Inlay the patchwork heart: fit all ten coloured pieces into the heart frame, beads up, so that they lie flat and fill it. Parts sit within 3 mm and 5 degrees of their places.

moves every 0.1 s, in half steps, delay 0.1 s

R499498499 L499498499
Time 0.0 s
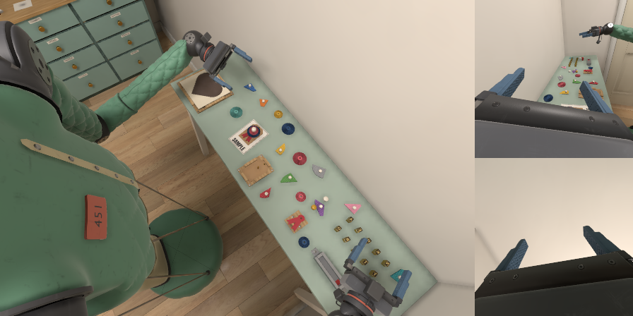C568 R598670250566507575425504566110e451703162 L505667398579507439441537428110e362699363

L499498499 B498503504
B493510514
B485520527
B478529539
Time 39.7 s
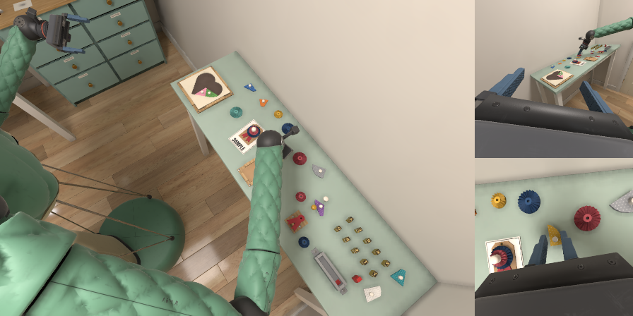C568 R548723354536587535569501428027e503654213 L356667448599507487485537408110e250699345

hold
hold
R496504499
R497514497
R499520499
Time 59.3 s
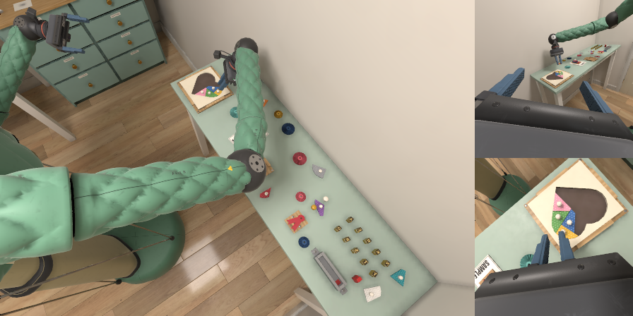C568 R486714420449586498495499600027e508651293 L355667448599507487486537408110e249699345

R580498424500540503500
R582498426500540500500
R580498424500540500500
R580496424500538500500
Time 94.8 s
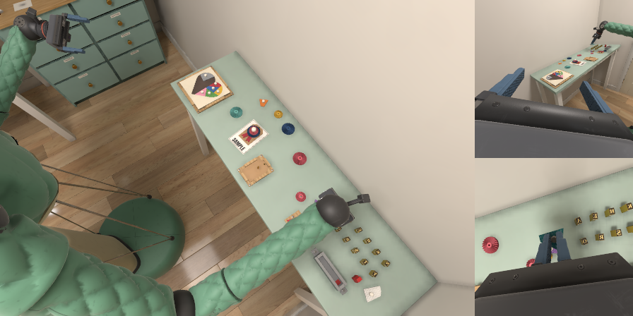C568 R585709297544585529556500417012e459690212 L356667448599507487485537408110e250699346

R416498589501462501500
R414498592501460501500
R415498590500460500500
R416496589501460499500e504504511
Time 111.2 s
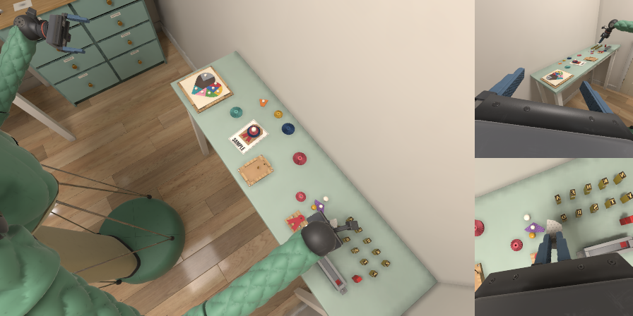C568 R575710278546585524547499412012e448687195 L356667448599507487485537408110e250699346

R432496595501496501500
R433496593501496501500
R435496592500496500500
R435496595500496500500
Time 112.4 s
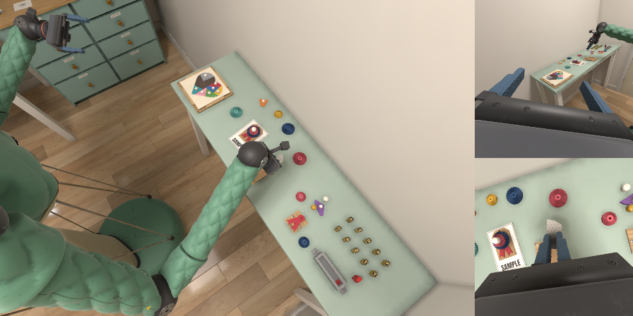C568 R535710337544585528553500415012e441701223 L355667448599507487485537408110e250699346

R435498592500496500500
R436498593500496500500
R435498592500496500500
R436498590500496500500
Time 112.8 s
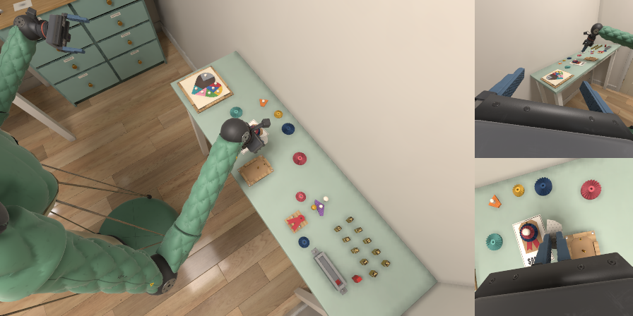C568 R522710357544585528555499417012e438705237 L355667448599507487486537408110e250699346

R436496593501496501500
R436498590501496501500
R435498592
R435498592500496500500
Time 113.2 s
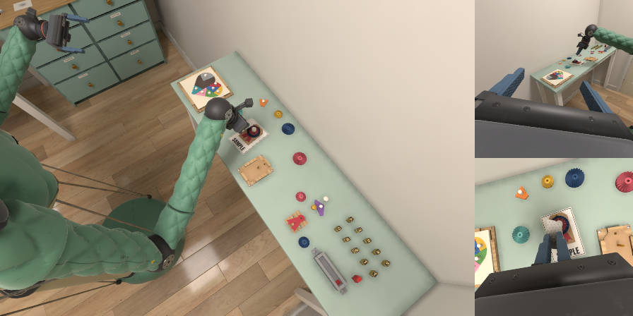C568 R508710377542586530558500418012e434708252 L355667448599507487486537408110e250699346

R438496592
R438496592500496500500
R435498592
R435498592503496500500
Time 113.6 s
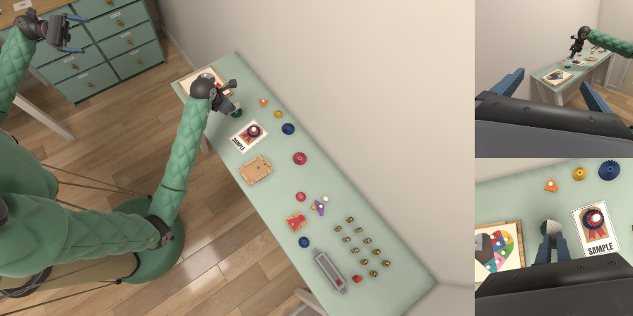C568 R494710397542586530560499420012e430708268 L355667448599507487486537408110e250699346

R436496593503496500500
R435496592500496500500
R436498593500496500500e482484580
R436502590e482482578
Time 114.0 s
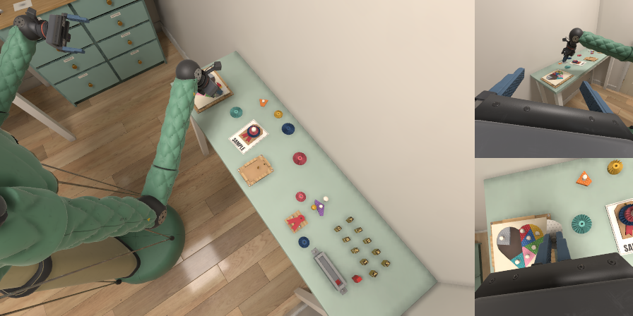C568 R480710417541585531561499421012e424707284 L355667448599507487486537408110e250699345

R439506587501496501500
R443516580
R452526567500496500500
R463536550
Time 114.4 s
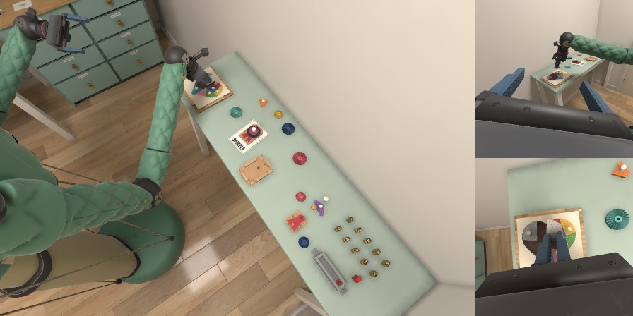C568 R467714437540586532563499423012e418703301 L355667448599507487486537408110e250699345

R477540533
R487540515501498501500
R496532504
R499522499
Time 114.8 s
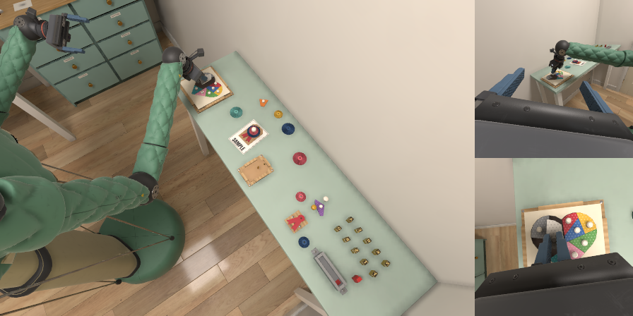C568 R463722442540586533564499424012e416702303 L355667448599507487486537408110e250699345

R500512497
R500506497
hold
hold
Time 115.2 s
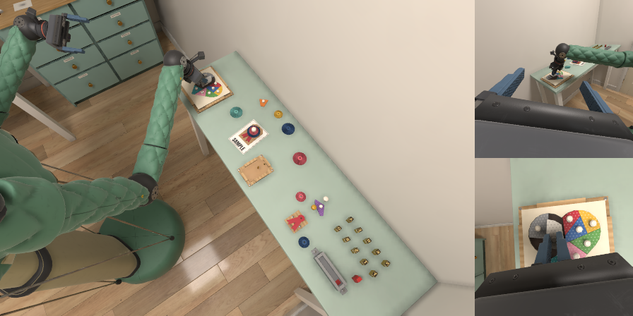C568 R463725442540586533565500424012e416703303 L355667448599507487486537408110e250699345

hold
hold
R500498497
R501498496
R502498494
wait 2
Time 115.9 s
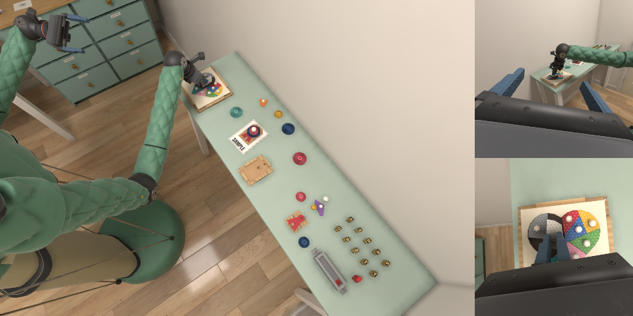C568 R464725442540586533564500424012e416703302 L355667448599507487486537408110e250699345

hold
R501500499
R501504499501498499500
R501506499
R500508497
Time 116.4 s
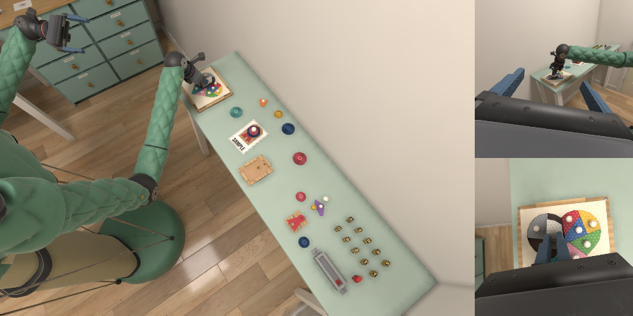C568 R464726442540585534565500424012e416703302 L355667448599507487486537408110e250699345

R501508499
R500508497
R503504500
R507500501
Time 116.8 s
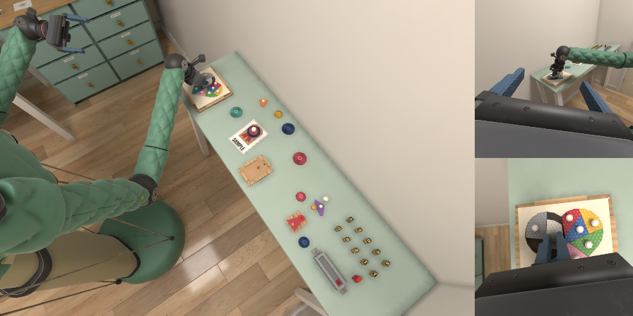C568 R464728442540585534565499424012e416703302 L355667448599507487486537408110e250699345

R510496504
R510498504
R510498504
R510498501
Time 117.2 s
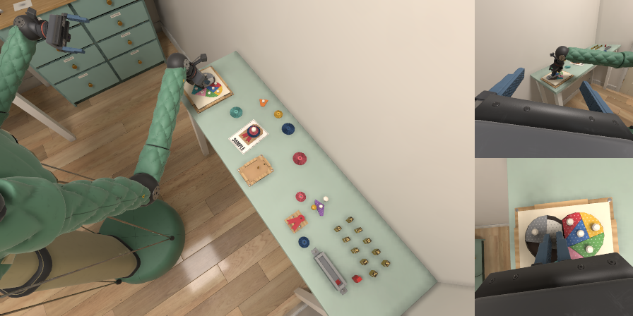C568 R466728444540585534565500424012e417702303 L355667448599507487486537408110e250699345

R510498501
R507498501
R503498500500498500510
R501498499500498500508
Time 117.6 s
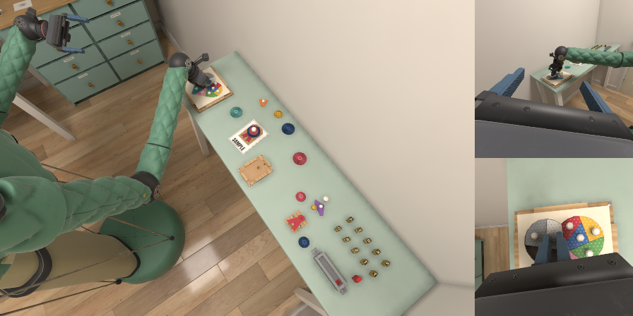C568 R467728444540585534565499424012e418702304 L355667448599507487486537408110e250699345

hold
hold
hold
hold
R501476496e509496511
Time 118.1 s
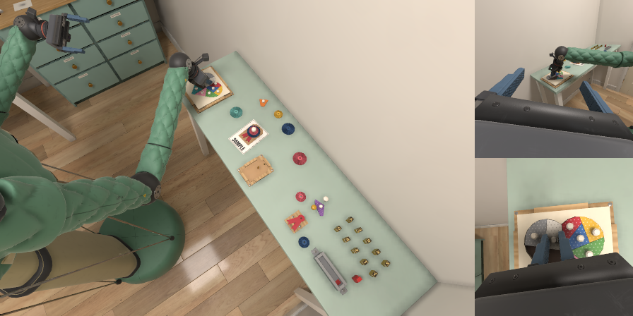C568 R467729444540585534566499425020e418702304 L355667448599507487486537408110e250699345

R508456494501502501500e513494512
R532446485501504501500
R558448474500504500500
R581460462500506500500
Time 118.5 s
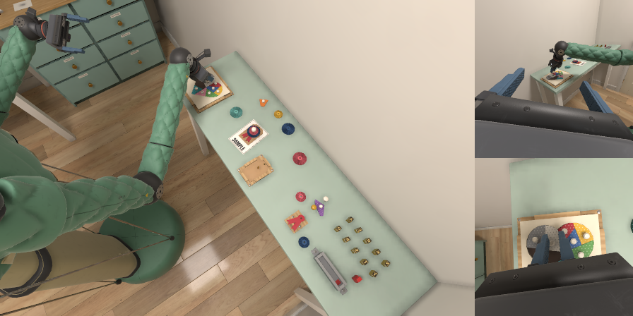C568 R472720442540585534564500424020e421702304 L355667448599507487486537408110e250699345

R595474456500506500507
R602488454500506500500
R604494455500506500500
R604496455500506500500
